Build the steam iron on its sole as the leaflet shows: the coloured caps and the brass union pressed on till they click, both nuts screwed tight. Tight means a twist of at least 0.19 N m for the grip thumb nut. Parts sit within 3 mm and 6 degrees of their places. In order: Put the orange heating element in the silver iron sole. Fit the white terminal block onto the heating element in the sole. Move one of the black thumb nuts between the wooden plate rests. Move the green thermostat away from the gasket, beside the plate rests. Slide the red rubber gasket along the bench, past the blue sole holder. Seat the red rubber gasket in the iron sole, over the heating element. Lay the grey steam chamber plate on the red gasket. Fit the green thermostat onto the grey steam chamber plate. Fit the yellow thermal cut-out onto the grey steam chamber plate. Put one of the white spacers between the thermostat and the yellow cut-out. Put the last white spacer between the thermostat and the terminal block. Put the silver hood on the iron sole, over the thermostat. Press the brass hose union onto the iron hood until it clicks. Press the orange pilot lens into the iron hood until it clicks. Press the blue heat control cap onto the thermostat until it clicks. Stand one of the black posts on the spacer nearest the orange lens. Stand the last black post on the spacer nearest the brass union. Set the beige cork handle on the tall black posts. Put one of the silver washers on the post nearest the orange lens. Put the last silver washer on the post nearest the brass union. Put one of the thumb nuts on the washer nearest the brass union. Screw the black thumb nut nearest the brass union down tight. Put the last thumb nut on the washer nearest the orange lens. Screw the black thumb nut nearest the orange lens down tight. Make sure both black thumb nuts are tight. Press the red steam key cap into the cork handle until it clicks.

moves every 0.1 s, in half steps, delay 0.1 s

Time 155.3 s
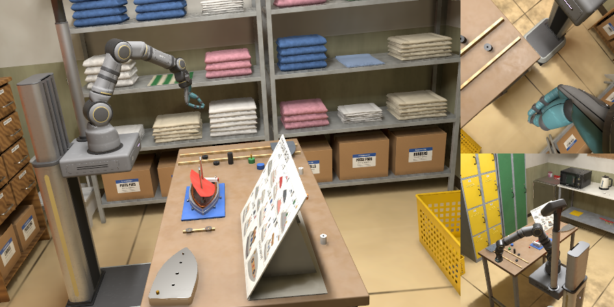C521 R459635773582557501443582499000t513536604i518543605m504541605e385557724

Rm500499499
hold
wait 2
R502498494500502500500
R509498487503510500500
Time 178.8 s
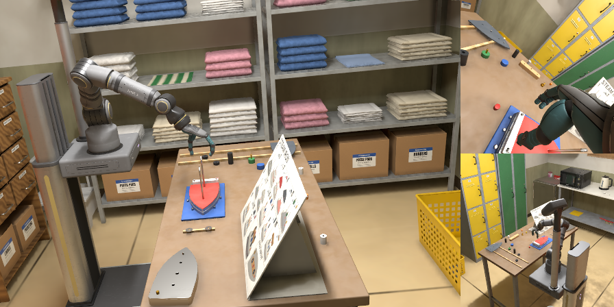C521 R465645640499600501597501476059t513503604i518575605m504575605e368566662

R557584504498544499500
R543582502498534499500
R527578502497524497500
R510568501
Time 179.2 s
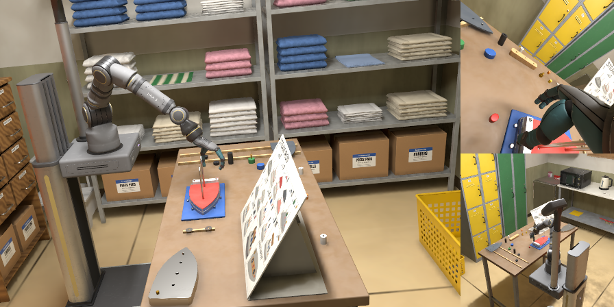C521 R473658641500600501589501455059t513503604i518575605m504575605e386567669

R499556502
R490538499
R487520500499502502500
R486508498
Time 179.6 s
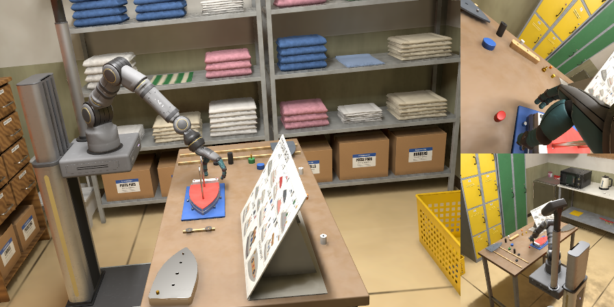C521 R473667641501600500587500452059t513503604i518575605m504575605e394569674

R487502500
R490500499
hold
hold
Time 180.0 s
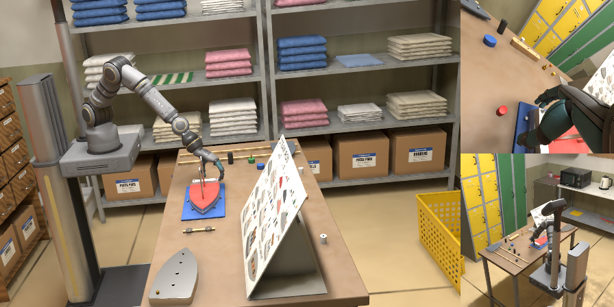C521 R471667641500600500587500451059t513503604i518575605m504575605e394568675

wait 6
R497500500
hold
R496498499
R497498500
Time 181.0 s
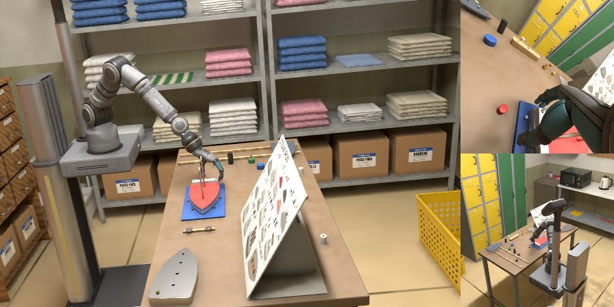C521 R471667641500600500587500451059t513503604i518575605m504576605e394568675

hold
hold
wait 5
R506482500t500494500i500506500m500505500
R512466505t500489500i500511500m500511500e478494486
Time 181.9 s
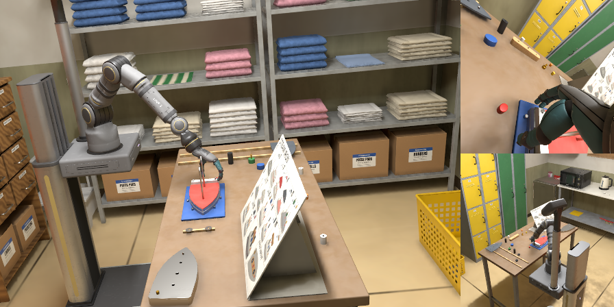C521 R471667641500600500587500451060t513503604i518575605m504576605e393568675

R521448528500496500500t500487499m500513500e473486495
R528442560500492500500i500507499
R536454596500486500500
R541472624500482500500i500502499
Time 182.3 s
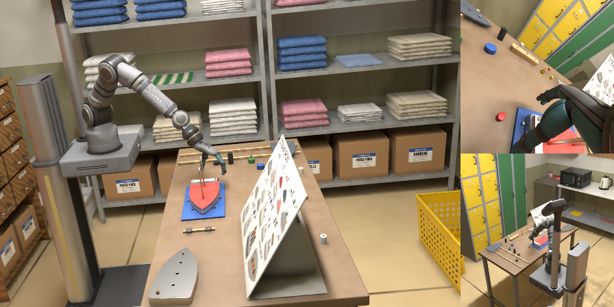C521 R473662643500600500588500452081t513492604i518586605m504587605e390566675

R545488638500480500500
R547494642500480500500
R546498644500482500500
R546498644500482500500
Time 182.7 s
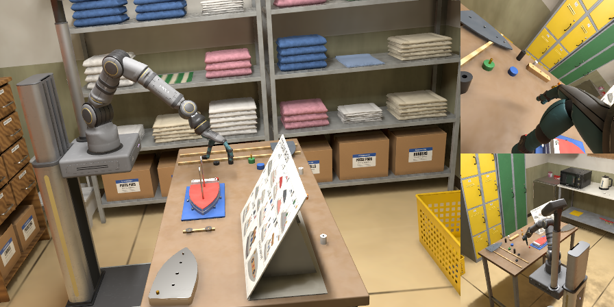C521 R480657665500600500592500462081t513489603i518586605m504589605e393563683

R547498645500480500500e532508543
R547498645501480498500
R548498644501480498500
R547498645501480498500
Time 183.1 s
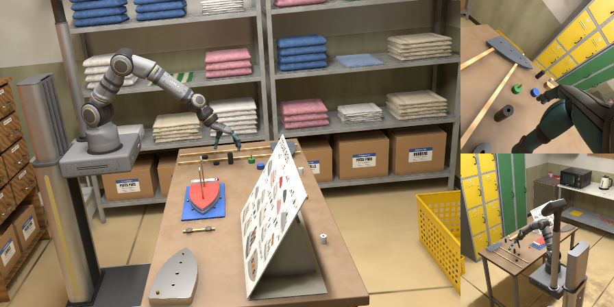C521 R487657688500600500596500471081t513489603i518585605m504589605e398564691

R547496645500480500500
R547498645500480500500
R546498644500480500500
R547498645500480500500
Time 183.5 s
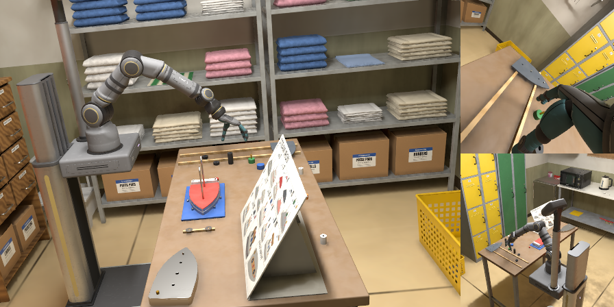C521 R495657711500600500598500482081t513489603i518585605m504589605e404568698

R546498644500480500500
R547498642501480498500e545560546
R545498638501482498500e544566550
R543498631501482498500
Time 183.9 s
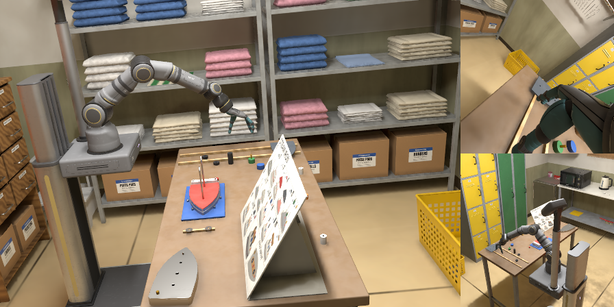C521 R502656734500600499600500493081t513489603i518586605m504589605e411576705

R536498609501486498500
R526498583501488498500
R515498550
R508498525
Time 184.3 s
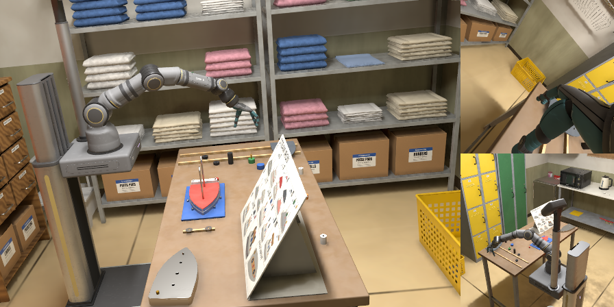C521 R508656752500600500600500501081t513489603i518586605m504589605e417586714

hold
R502498501500500500500
hold
hold
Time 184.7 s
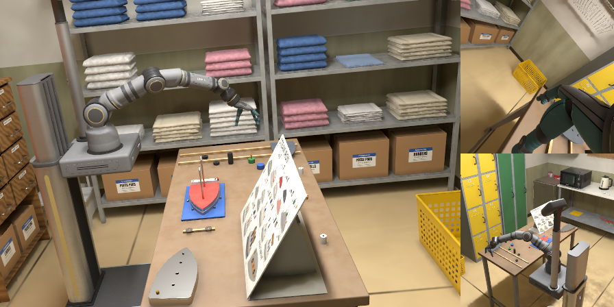C521 R509656757500600500600500503081t513489603i518586605m504589605e417589715

hold
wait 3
R498500499 B501499500
B505492499
B513479498
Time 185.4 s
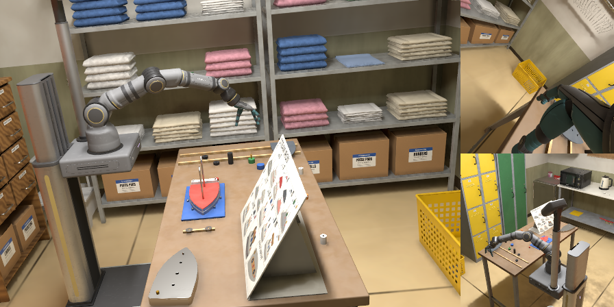C521 R510656756500600500600500503081t513489603i518586605m504589605e417589715

B521467497
B527457496
B530451496
B531449496
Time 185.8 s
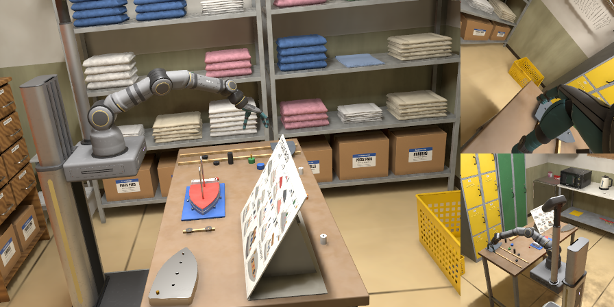C521 R520656740500600500600500502081t513489603i518587605m504589605e426588702

B531451495
B528456496
B522465497
B514476498
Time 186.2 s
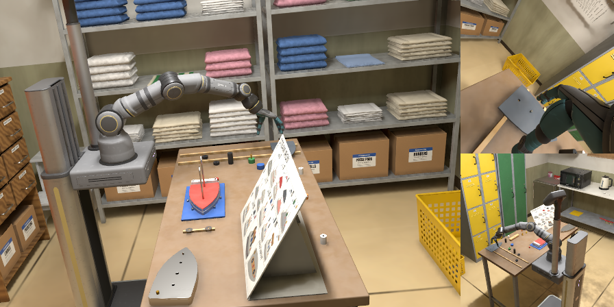C521 R533656718500600500600500501081t513489603i518587605m504589605e439589681

B507489499
B508497500
B516500501
B520500501
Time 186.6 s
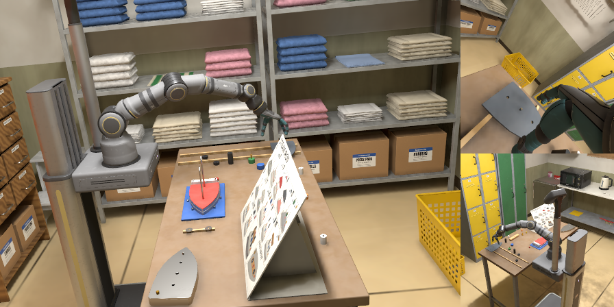C521 R537656714500600500600500501081t513489603i518587605m504589605e444589674

B513500500
hold
hold
hold
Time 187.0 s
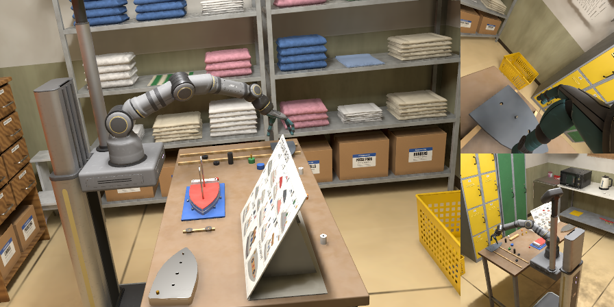C521 R543657713500600500600500501081t513489603i518587605m504589605e449589675

hold
hold
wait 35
Rt500498500i500504499m500501500
Rt500492497i500511495m500506497
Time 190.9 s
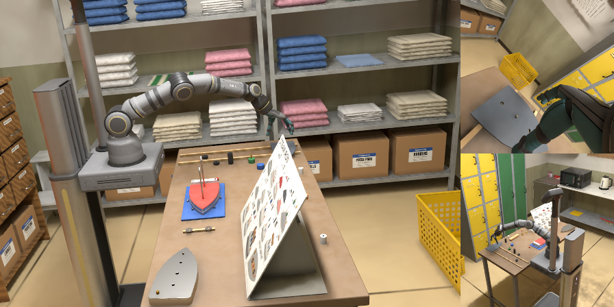C521 R542656713500600500600500501081t513489603i518588605m504589605e449589675

Rt498487493i500518490m500512493
Rt500484488i500517488m500518488
Rt499487489m500513491
Ri500506493m500510492
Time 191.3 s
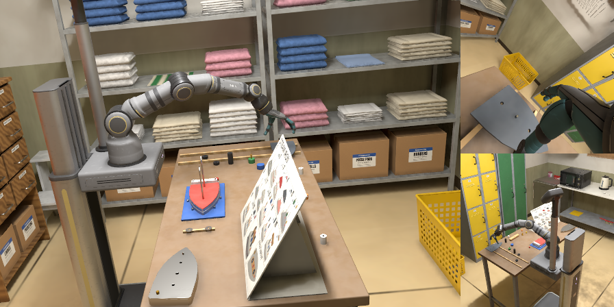C521 R542656713500600500600500501081t512476597i518604596m504601599e449589675

Rt501497497
Rt501498498i500502498
R501500498t501500501i500499501m500498502
R510514501t500503503i500500501m500499501
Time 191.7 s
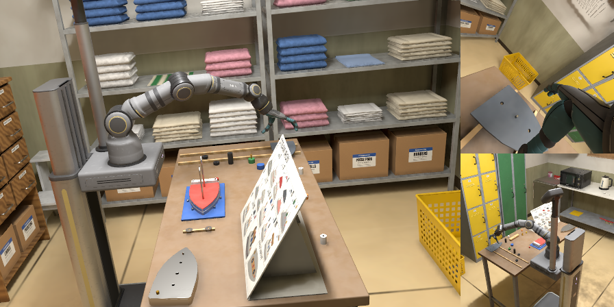C521 R542656713500600500600500501081t512469590i518609590m504611591e449589675

R522532505t500506504i500496503m500497501
R525546505t500503502m500496502
R520550504t500503501m500498501
R510536501t500497498i500501500m500500501
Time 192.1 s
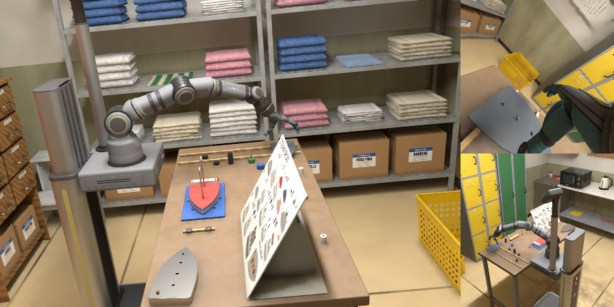C521 R544659714500600500600500501081t512473592i518607592m504608592e451594676

R504520498t500500501i500500501
Rt500507505i500494504m500497502
R500502500t500501501i500498501m500498501
Rt500505503i500495503m500496502
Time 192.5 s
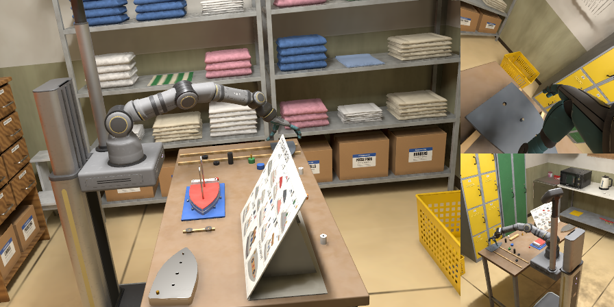C521 R546665714500600500600500501081t513474594i518605594m504607594e452598678

Rt500497498i500502499m500501500
Rm500501500
hold
hold
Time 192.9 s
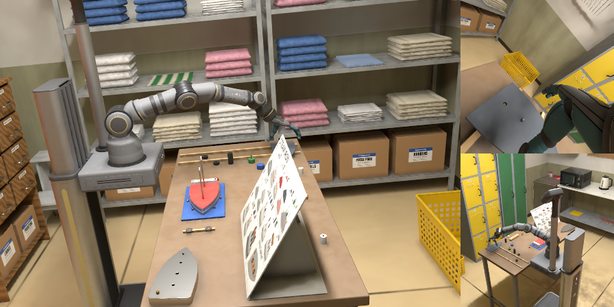C521 R546665715500600500600500501081t513475594i518604595m504605595e452598678

hold
hold
R500498497
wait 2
R498514496
R498530496
R498542496
R498542499
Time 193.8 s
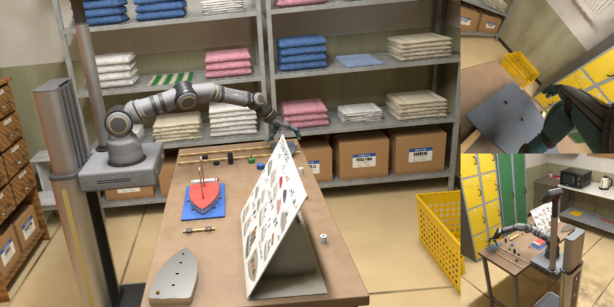C521 R546667714500600500600500501081t513474594i518605594m504606595e452598678

R500538500
R498534499
R501522498
hold
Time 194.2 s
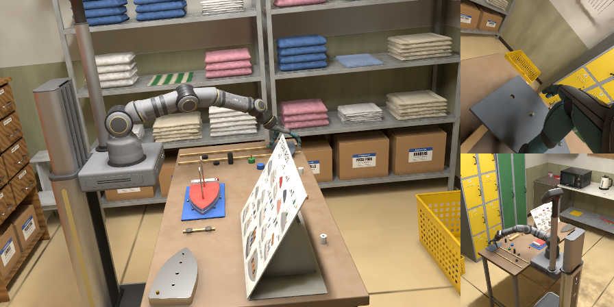C521 R546673714500600500600500501081t513474594i518605594m504606595e452602678

hold
R498500499t500502501i500497502m500497502
Rt500504503i500495504m500495504
hold
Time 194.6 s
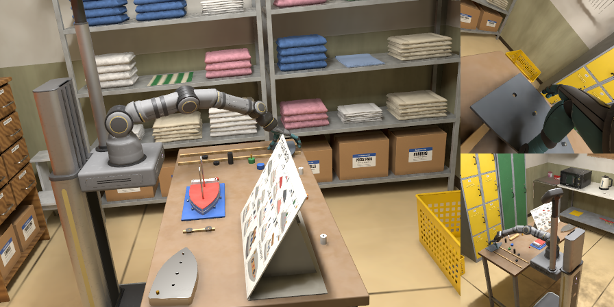C521 R546675714500600500600500501081t513474594i518604594m504605595e453603679

Ri500495503m500495503
Ri500494504m500495504
Rt500502501i500494503m500495503
Rt500503502i500495503m500495503
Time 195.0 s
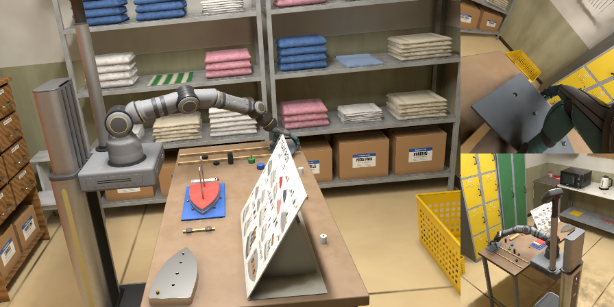C521 R546675714500600500600500501081t513478597i518598599m504599600e452603679

Rt500504502i500499500m500494503
Rt500504502i500501499m500495503
Rt500501501m500495502
Rt500501501i500497502m500499500
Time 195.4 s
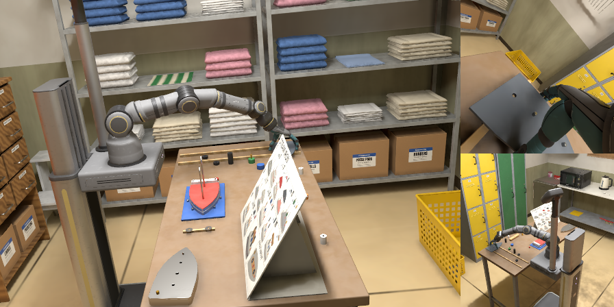C521 R546675714500600500600500501081t513481599i518596600m504593604e452603679

Rt500505502i500494503m500498500
Rt500508503i500493503m500497500
hold
Rt500508503i500492503m500494501
hold
Rm500495501
hold
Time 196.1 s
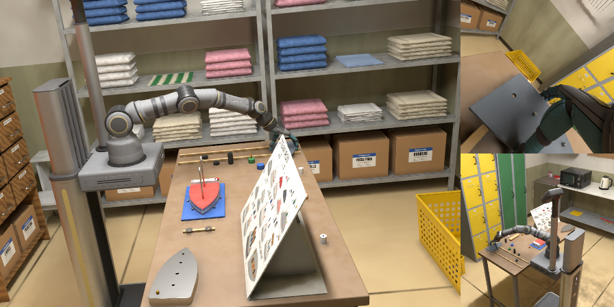C521 R546675714500600500600500501081t512482600i518595601m504592604e452603679

hold
R500490500
R501478498
R501458498
R498438496
R492422491
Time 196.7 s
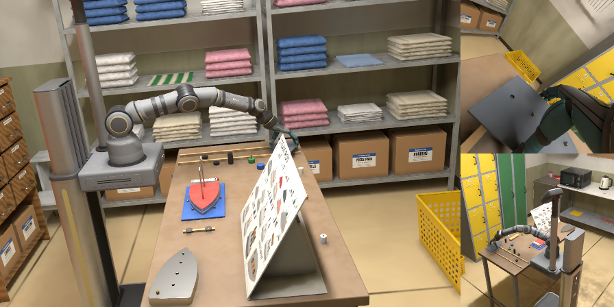C521 R546671714500600500600500501081t513483600i518594601m503592604e452601678

R484416479
R462422452
R441434424e459388431
R421448401
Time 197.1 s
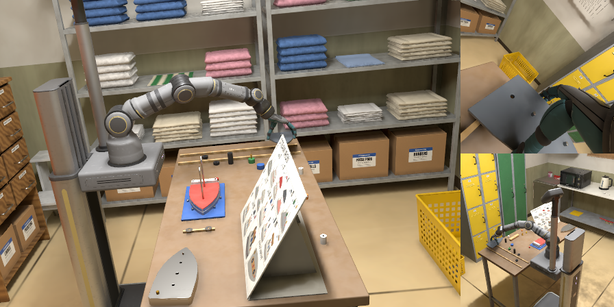C521 R544661712500600500600500501081t513483600i518594601m503592604e450591675

R410458389
R406462386
R406464383
R406464383
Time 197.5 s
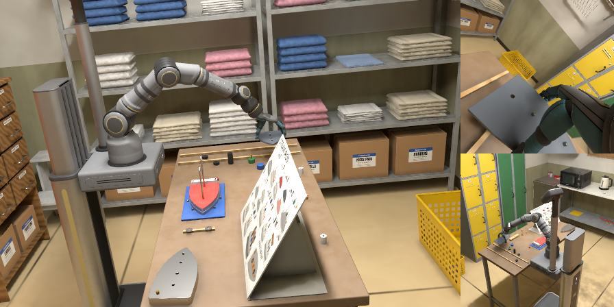C521 R529652693501600500600499501081t513483600i518594601m503592604e440572663

R406464383
R406464383
R407464384
R407466384
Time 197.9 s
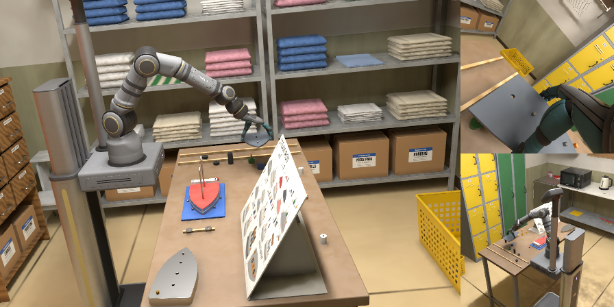C521 R514647675501600500600499501081t513483600i518594601m503592604e425560655

R409466385
R412466391
R415466393
R418468396
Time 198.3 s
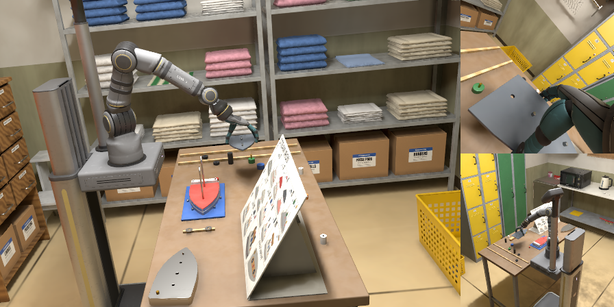C521 R500641657501600500600499501081t513483600i518594601m503592604e409553650

R419468394e403498460
R418466393e398508453
R413462389t499507502i499493502m501494501e391518446
R410458387
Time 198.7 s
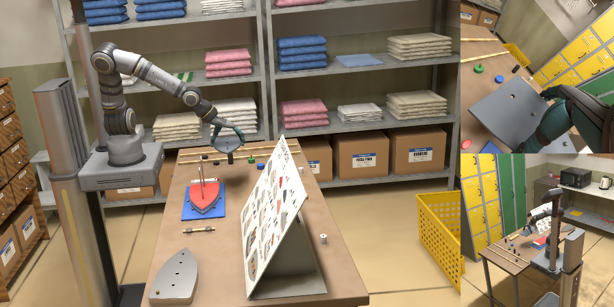C521 R487637640500600500600500501081t513483600i518594601m503592604e394552644

R410458384
R413464386
R416476392500502500500
R433496412
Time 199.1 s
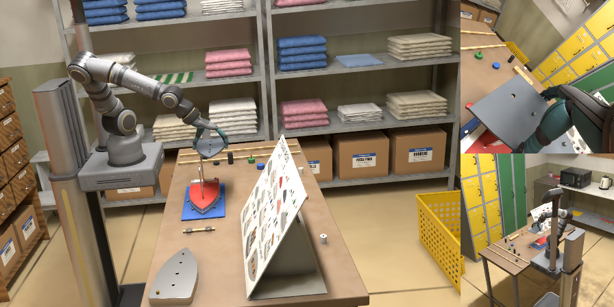C521 R472632622500600500600500501081t513483600i518594601m504592604e377557636

R457520442
R481530470
R495524490
R500512497
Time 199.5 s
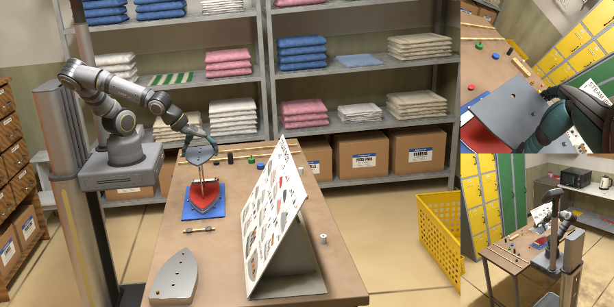C521 R465635613500600500600500500081t513483600i518594601m504592604e369561632

hold
hold
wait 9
R504500501t498506502i499493503
hold
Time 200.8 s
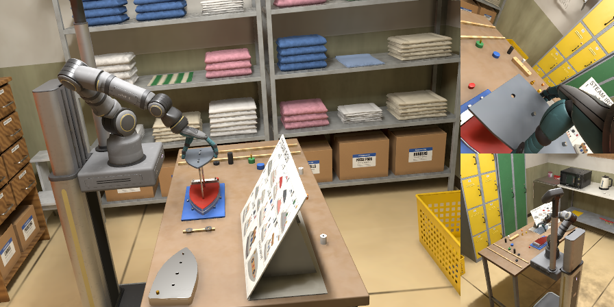C521 R465636613500600500600500500081t513483600i518594601m504592604e369562632

hold
hold
hold
R498504499506500500500
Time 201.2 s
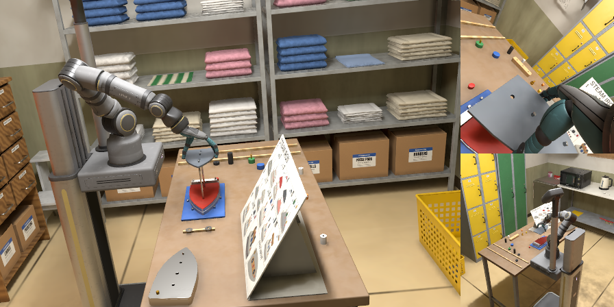C521 R466636613500600500600500500081t512483600i518594602m504592604e369561632

R497512497510502501500
R497518497510502501500
R498518499t500506501
R500516500504500501500
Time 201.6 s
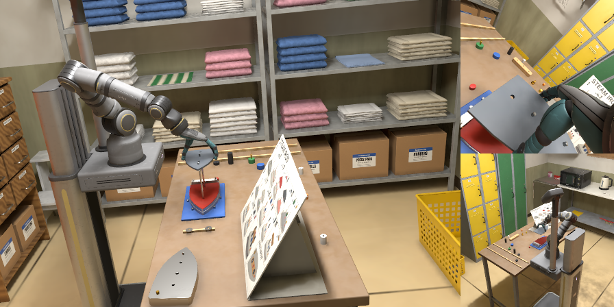C521 R465637613500600504600500499081t512482600i518594602m504592604e369563630

R500514500
R501516498
R503516500
hold
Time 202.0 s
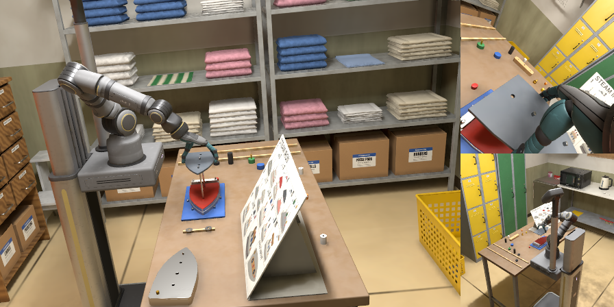C521 R465640613499600506600501499081t513483599i518594601m504592604e370564628

hold
hold
R500500500
hold
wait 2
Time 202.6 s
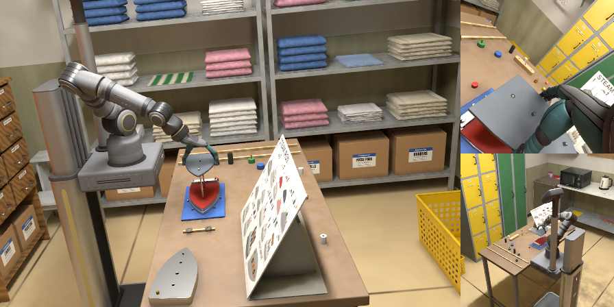C521 R465642613499600506600501499081t513483599i518594601m504592604e370564628

R502516501
R503532500
R503548500
R501552498
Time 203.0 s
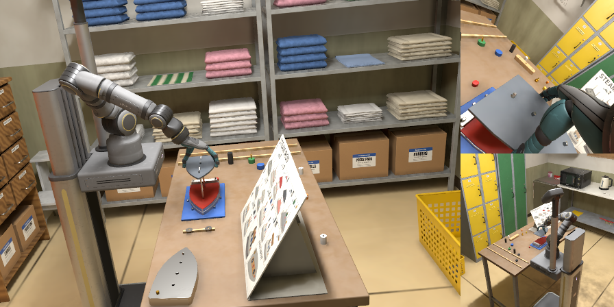C521 R465645613499600506600501499081t513483599i518594601m504592604e371564627

R500554500
R500556500
R500556500
R502556501
